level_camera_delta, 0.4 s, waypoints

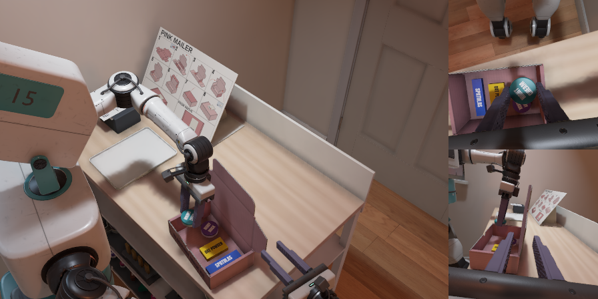R 128 1103 717, -55 14 82, 83 0 56, 40. L -98 1165 878, -12 99 -8, -59 -1 80, 53. Base. Camera 1274, 0 71 70, 100 0 0

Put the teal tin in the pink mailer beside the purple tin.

R500500501 L507581491499505499497 B500500500
